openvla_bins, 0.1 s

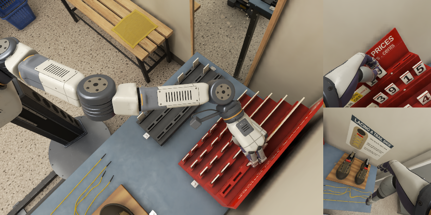R -412 257 481, 13 36 92, 56 75 -37, 96, tips 15 -12 123, 21 106 124, 4 106 125, -13 107 122, -28 104 102. L 259 143 712, 35 63 70, -47 -53 71, 0, tips 20 -61 115, 23 -75 128, 4 -69 129, -9 -33 67, -20 -33 62. Base. Camera 990, -13 -36 -92

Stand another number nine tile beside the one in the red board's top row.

128 128 128 128 128 128 255 128 128 128 128 128 128 128 128 128 128 128 128 128 128 128 128 129 129 128 128 128 0 128 128 128 128 128 128 128 128 128 128 128 128 128 128 128 128 128 128
